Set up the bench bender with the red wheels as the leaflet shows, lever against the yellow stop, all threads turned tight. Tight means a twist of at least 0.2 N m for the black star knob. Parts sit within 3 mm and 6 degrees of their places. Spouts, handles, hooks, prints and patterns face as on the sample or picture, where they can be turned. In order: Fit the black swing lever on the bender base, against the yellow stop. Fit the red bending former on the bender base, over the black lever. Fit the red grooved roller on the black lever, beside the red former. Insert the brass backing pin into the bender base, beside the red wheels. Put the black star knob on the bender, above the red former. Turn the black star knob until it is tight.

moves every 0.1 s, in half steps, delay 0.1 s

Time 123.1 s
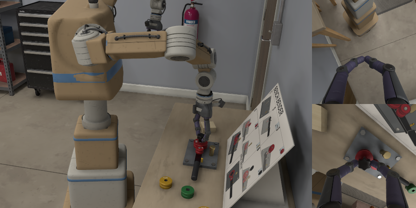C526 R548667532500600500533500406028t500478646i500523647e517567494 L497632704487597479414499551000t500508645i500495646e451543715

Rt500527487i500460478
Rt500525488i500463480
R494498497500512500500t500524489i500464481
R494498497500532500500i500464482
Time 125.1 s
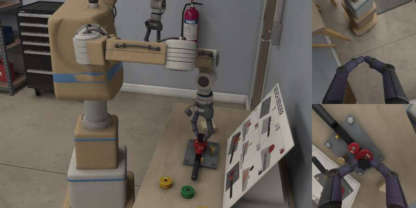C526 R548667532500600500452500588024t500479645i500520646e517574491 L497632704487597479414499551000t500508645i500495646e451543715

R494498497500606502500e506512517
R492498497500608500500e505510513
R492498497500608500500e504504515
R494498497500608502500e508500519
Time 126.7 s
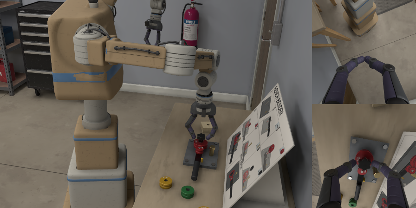C526 R548667532500600501600500497038t500473646i500527647e517577490 L497632704487597479414499551000t500508645i500495646e451543715

R494498497500398500500
R494498497500394498500
R496500498500392498500e505484523
R496500498500394500500
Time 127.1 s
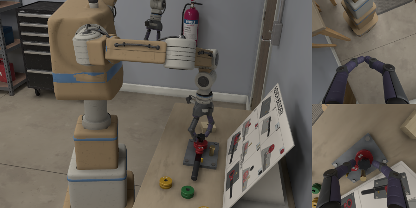C526 R548667532500600500574500568039t500472646i500528647e517573491 L497632704487597479414499551000t500508645i500495646e451543715

R496498498500394500500
R496498498500392500500
R494500497500392500500e505484527
R494500497500394500500
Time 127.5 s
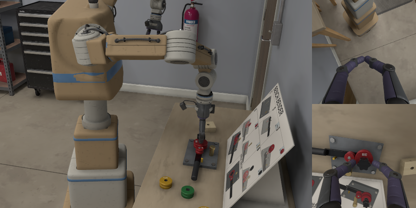C526 R548667532500600500502500600039t500472646i500528647e517569493 L497632704487597479414499551000t500508645i500495646e451543715

R496498498500392500500e504498517
R496498498502392500500
R494500497500392500500e505510511
R494500497500392498500
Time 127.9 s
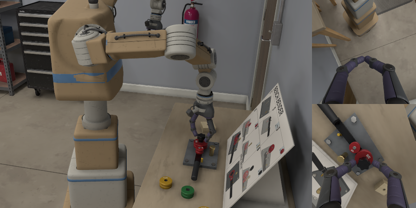C526 R548667532499600501429499570039t500472646i500528647e517566495 L497632704487597479414499551000t500508645i500495646e451543715

R494500497500392500500e505506513
R496500498500394500500e506512517
R496500498500392500500
R494500497500392498500e505510513
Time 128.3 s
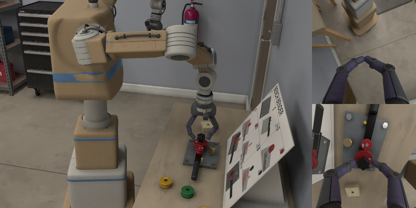C526 R548667532499600500400499496039t500472646i500528647e517566495 L497632704487597479414499551000t500508645i500495646e451543715

R494498497500392498500
R495500495500392500500e505510513
R496498498500390500500e505510513
R496500498500394500500
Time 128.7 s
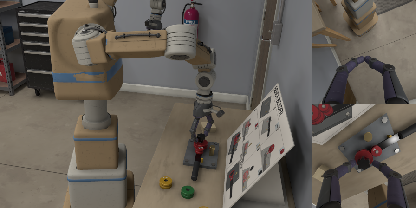C526 R548667531500600500435500424039t500472646i500528647e517566495 L497632704487597479414499551000t500508645i500495646e451543715

R496500498500394500500e504504515
R496498498500392500500e505510511
R494500497502406500500t500504500i500495500
R494500497502434500500e505516511
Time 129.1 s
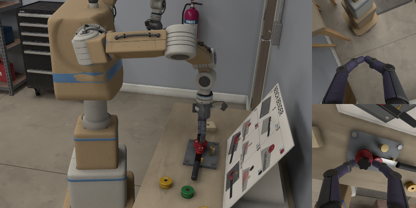C526 R548667532500600500508500400039t500472646i500528647e517566495 L497632704487597479414499551000t500508645i500495646e451543715

R496500498500462498500t500504500i500495500
R496500498500484500500t500504500i500495500
R496498498500496500500t500504500i500495500
Rt500500501i500498499
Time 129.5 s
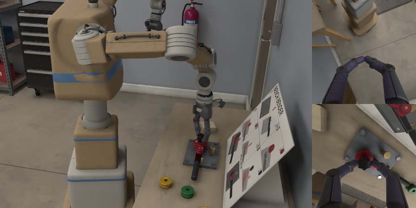C526 R548667532499600500533501406029t500477646i500523647e517567494 L497632704487597479414499551000t500508645i500495646e451543715

Rt500511496i500482493
R494500497500512500500t500521491i500468485
R494500497500532500500t500523489i500465482
R494498497500560500500t500522490i500466483
R494498497500586500500t500521491i500467484
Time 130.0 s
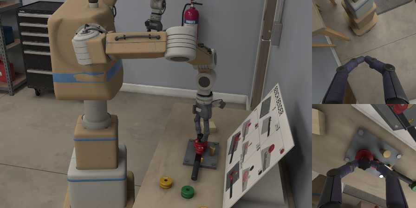C526 R548667532500600500522500402024t500480645i500521646e517567494 L497632704487597479414499551000t500508645i500495646e451543715

R494498497500602500500i500468485
R494498497500608500500
R494498497500608502500
R494498497500608502500
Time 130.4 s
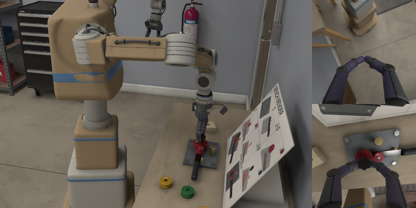C526 R548667532500600500453500412024t500479645i500521646e517572492 L497632704487597479414499551000t500508645i500495646e451543715

R494498497500608500500
R494498497500608500500t500520492i500469486e504506515
R494498497500606502500
R494498497500608502500e504502519 Li500504499
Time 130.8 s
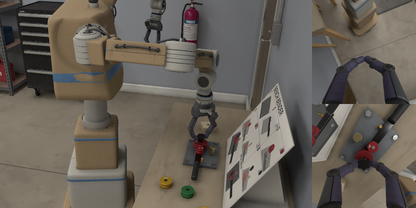C526 R548667532500600501403500475024t500479645i500520646e517575491 L497632704487597479414499551000t500508645i500495646e451543715

R494498497500608500500i500471487
R494498497500606500500t500520492e506498517
R494498497500608502500t500519492i500472487
R492498497500608502500i500472488e506504517
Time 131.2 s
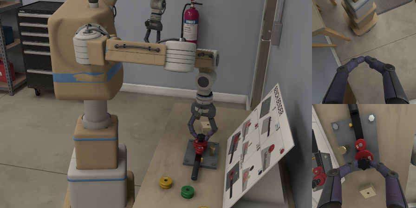C526 R548667532500600501415500553024t500479645i500520646e517574491 L497632704487597479414499551000t500508645i500495646e451543715

R492500497500608502500e506504517
R492498497500610502500e506502517
R492498497500608500500e504504515
R492500497500608500500e504506515
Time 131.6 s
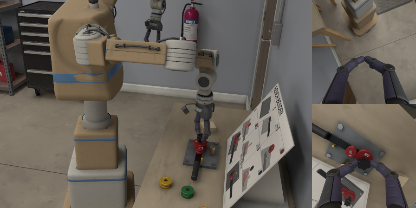C526 R548667532500600500480500598024t500479645i500520646e517574491 L497632704486597479414499551000t500508645i500495646e451543715

R492500497500608502500e508506517
R494498499500606502500e506504521
R494498499500606500500
R492498499500610500500e506504515
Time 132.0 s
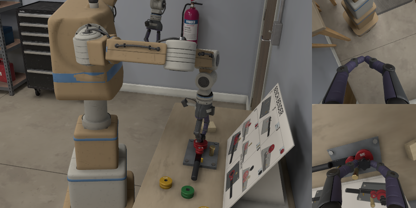C526 R548667531500600500557500582024t500479645i500521646e517574491 L497632704486597479414499551000t500508645i500495646e451543715

R492498499500610500500e504504517
R494498499500608500500e506514515
R494498499502592500500t500509497i500485495
R494498499502566500500t500501500i500499500
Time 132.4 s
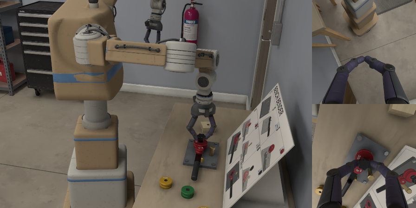C526 R548667531500600500599500514024t500479645i500521646e517576491 L497632704487597479414499551000t500508645i500495646e451543715

R494498499500538502500t500498500i500502500
R494500497500516502500t500496500i500504500 Li500503498
R494500497500492500500t500494500i500506500
R494500497500468498500t500494500
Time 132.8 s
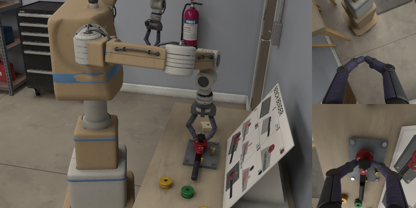C526 R548667532499600500598501481030t500477646i500524647e517578491 L497632704487597479414499551000t500508645i500495646e451543715

R496500498500440500500t500497500e507488523 Li500503499
R496498498500414500500i500501499
R496498498500400498500
R496498498500394500500
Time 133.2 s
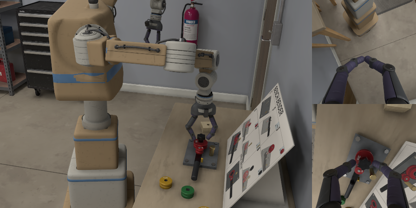C526 R548667531500600500597500523040t500472646i500528647e517575491 L497632704486597479414499551000t500508645i500495646e451543715

R496500498500390500500e507484523
R494500497502394500500
R494498499502392500500
R496500498500392500500
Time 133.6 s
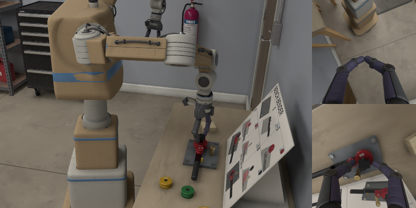C526 R548667531500600500550500586040t500472646i500528646e517571492 L497632704487597479414499551000t500508645i500495646e451542715

R496498498500394498500e505484529
R494498497500394498500
R494498497500394500500e504498517
R496500498500394500500
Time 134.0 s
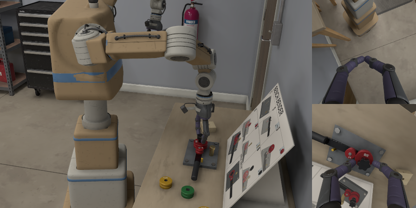C526 R548667532500600500471500596040t500472646i500528646e517566494 L497632704487597479414499551000t500508645i500495646e451543715

R496500498500390500500e506512519
R494500497500392500500e505512511
R494500497500392500500
R496500498500392498500e505510513
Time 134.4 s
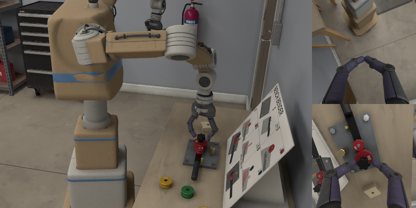C526 R548667532499600500411499546040t500472646i500528646e517566495 L497632704487597479414499551000t500508645i500495646e451543715

R496498498500392498500
R495500495500392500500e505510513 Li500504498
R494500497500390500500
R494500497500394500500e505508513
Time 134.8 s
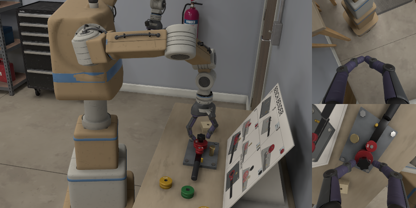C526 R548667532500600500406500466040t500472646i500528646e517566495 L497632704487597479414499551000t500508645i500495646e451543715

R496498498500392500500e505514511 Li500504499
R496500498500392500500
R496500498500390498500e505510513
R496498498502392498500
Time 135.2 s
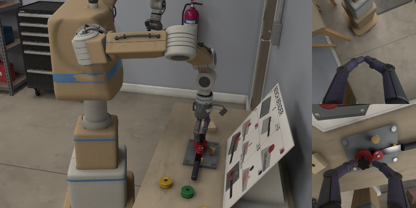C526 R548667532499600500460500408040t500472646i500528646e517566495 L497632704487597479414499551000t500508645i500495646e451543715

R494500497500408500500t500504500i500490500e505506513
R494500497500432500500
R494500497500464500500t500504500i500496500
R496498498500484500500t500504500i500502500
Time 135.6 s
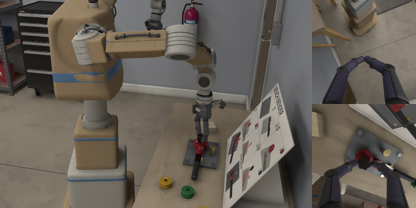C526 R548667531500600500526500403031t500475646i500523646e517566495 L497632704487597479414499551000t500508645i500495646e451543715

Rt500504500
Rt500504500 Li500503498
Rt500510496i500482494
Rt500522490i500465484
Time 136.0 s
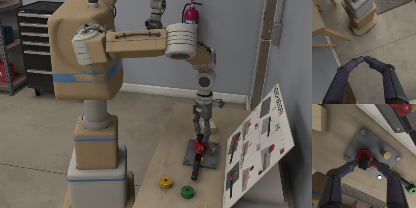C526 R548667532500600500533500406030t500478646i500525646e517566495 L497632704487597479414499551000t500508645i500495646e451543715

R496500496500504500500t500525488i500461480
R496500498500522500500t500526488
R496498498500546500500t500525488i500464482
R494498497500574500500t500524489i500465483
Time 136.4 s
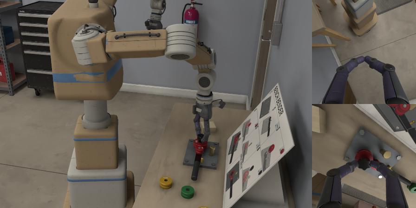C526 R548667532500600500526500403024t500480645i500521645e517566495 L497632704487597479414499551000t500508645i500495646e451543715

R494500497500596500500t500523490i500467484
R496500498500606500500t500524489i500466483
R494498497500608500500i500465483
R494500497500610500500
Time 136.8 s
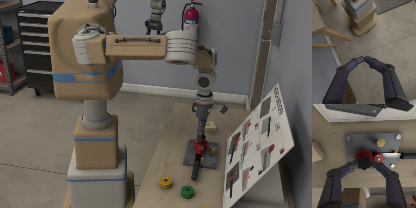C526 R548667532500600500462500407024t500480645i500521646e517570493 L497632704487597479414499551000t500508645i500495646e451543715

R495500495500608502500
R495498495500608502500
R494500497500606500500t500523490i500467484e504508515
R494500497500610500500
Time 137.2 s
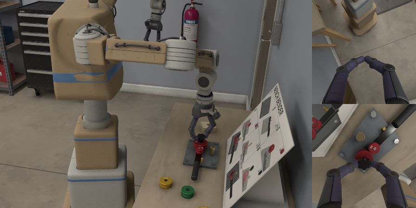C526 R548667532500600501407500464024t500480645i500520646e517575491 L497632704487597479414499551000t500508645i500495646e451543715

R494498497500606502500e506504519
R493498495500608502500
R492500497500608502500e506504517
R492500497500606502500e504502519
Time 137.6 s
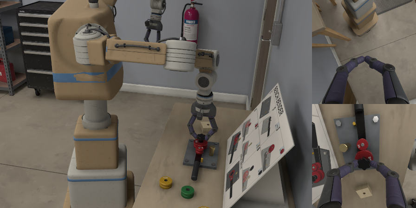C526 R548667532500600501410500544024t500480645i500520646e517575491 L497632704487597479414499551000t500508645i500495646e451543715

R492498497500608502500t500522491i500468485e508500517
R492500497500610500500e506502517
R492500497500608500500e506502517
R492500497500606502500
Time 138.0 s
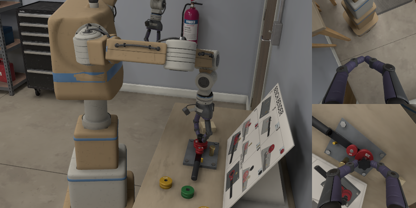C526 R548668531500600500471500596024t500480645i500521646e517574491 L497632704487597479414499551000t500508645i500495646e451542715

R492500499500606502500e508512517
R492500499500606502500e506510517
R492498499500606500500e506500517
R492498499500608500500e506502517
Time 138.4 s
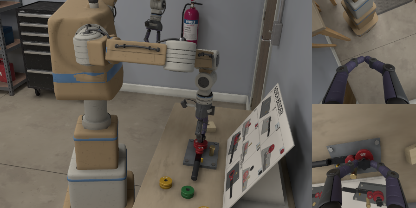C526 R548668531500600500549500587024t500480645i500521646e517575491 L497632704487597479414499551000t500508645i500495646e451543715

R494500499500608500500e506504519
R494500499502608500500
R494500499502604500500t500516494i500475490e505516511
R494500499500580502500t500506498i500491497
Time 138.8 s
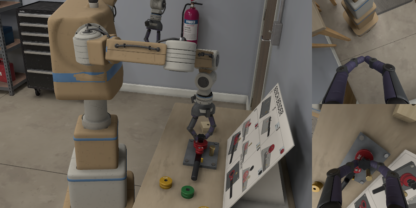C526 R548668531500600500597500524024t500480645i500521646e517575491 L497632704487597479414499551000t500508645i500495646e451543715

R494498499500554502500t500499500i500501500
R494500499500526500500t500497500i500503500
R494500497500504498500t500495500i500504500
R494500497500480500500t500494500i500505500
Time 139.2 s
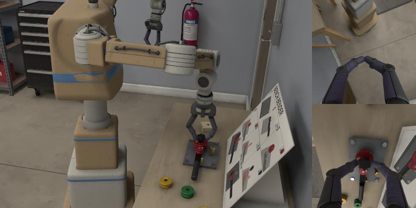C526 R548668531500600500598500481029t500478646i500523646e517577491 L497632704487597479414499551000t500508645i500495646e451543715

R496500498500456500500
R496498500500426500500
R496498500500402500500e507484525
R496500498500396500500
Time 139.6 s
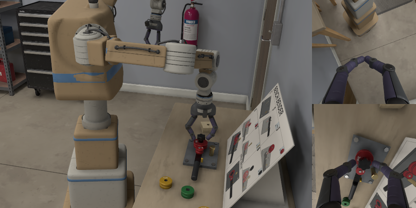C526 R548668532500600500599500514039t500472646i500528646e517576491 L497632704487597479414499551000t500508645i500495646e451543715

R496498496502394500500
R495498495502394500500
R494500497500392498500e505482525
R494500497500394498500
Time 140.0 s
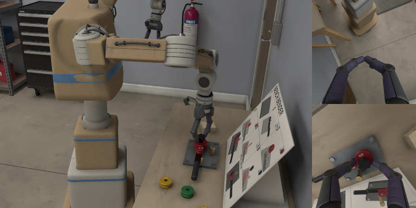C526 R548668531499600501558500581040t500472646i500528646e517572492 L497632704487597479414499551000t500508645i500495646e451543715

R496498498500394500500
R496500498500392500500
R496500498500394500500
R496498498500392498500e504500517
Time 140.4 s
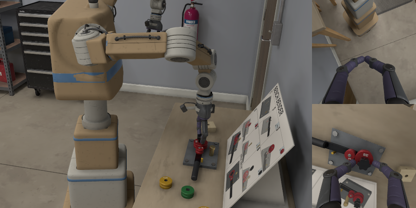C526 R548668532500600500481500598040t500472646i500528646e517567494 L497632704487597479414499551000t500508645i500495646e451543715

R494498497500390500500e505510513
R494500497500394500500e505514511
R494500497500392500500
R494500497500392500500e505508513
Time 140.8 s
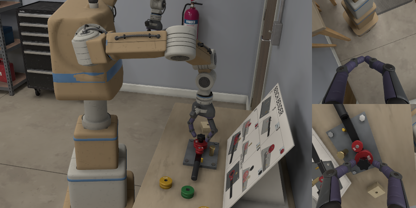C526 R548668532500600500416500554040t500472646i500528646e517567494 L497632704487597479414499551000t500508645i500495646e451543715

R496500498500392500500
R496500498500392500500e505508513
R496498498500394498500
R494500497500392498500e505510513
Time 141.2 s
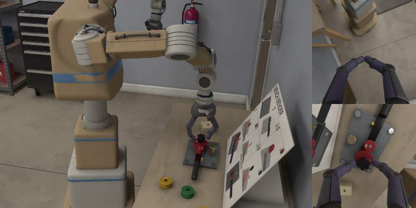C526 R548668532500600500403500476040t500472646i500528646e517566495 L497632704487597479414499551000t500508645i500495646e451543715

R494498497500392500500e505516509
R494500497500392500500
R496500498500392500500e506506519
R496498498500394500500
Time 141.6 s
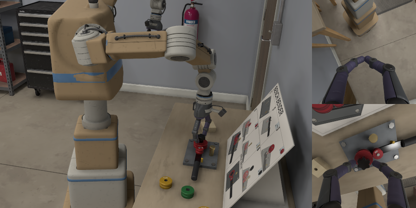C526 R547668532500600500451500413040t500472646i500528646e517566495 L497632704487597479414499551000t500508645i500495646e451543715

R494500497502400500500t500504500i500495500e505514513
R496500498502420500500i500490500
R496500496500446500500i500496500
R496498498500474498500t500504500i500496500
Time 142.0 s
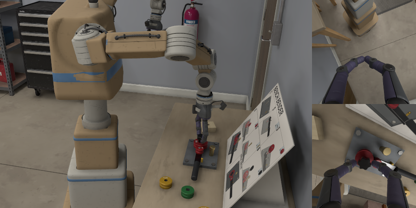C526 R548668532499600500521501402033t500475646i500525646e517567495 L497632704487597479414499551000t500508645i500495646e451543715

Ri500501500
Rt500504500
R496500498500500500500t500504499i500491498
Rt500516494i500473490
R495500495500504500500t500526487i500460478
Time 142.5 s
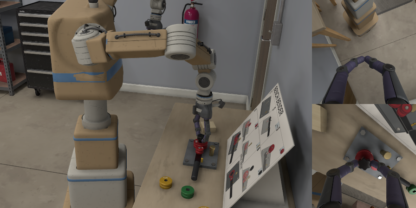C526 R548668532500600500533500406027t500478646i500522647e517566495 L497632704487597479414499551000t500508645i500495646e451543715

R494500497500522500500t500527487i500460478
R494498497500544500500i500463480
R494498497500574500500t500524489i500464482
R494498497500596502500t500524490i500465483
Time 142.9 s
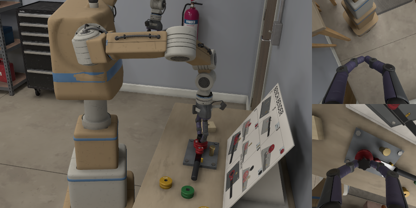C526 R548668532500600500509500400024t500480645i500520646e517567494 L497632704487597479414499551000t500508645i500495646e451543715

R494498497500604502500t500523490i500466483
R494498497500608500500i500467484
R494498497500608500500t500522490
R494498497500608500500t500522491i500468485
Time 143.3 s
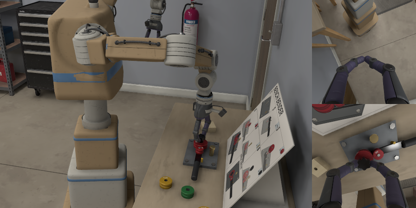C526 R548668532500600501436500423024t500479645i500520646e517572492 L497632704487597479414499551000t500508645i500495646e451543715

R494498497500610502500
R494498497500606502500e506508517
R494498497500606500500
R494498497498606500500e508502519
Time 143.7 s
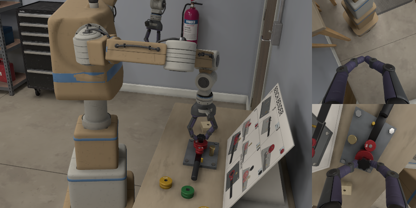C526 R548668532500600501400500495024t500479645i500520646e517575491 L497632704487597479414499551000t500508645i500495646e451543715

R494498497500608502500t500521491i500469486
R494498497500608502500i500470486e506504519
R494500497500606502500e506502519
R492498497500606500500e504500517 Le529494489
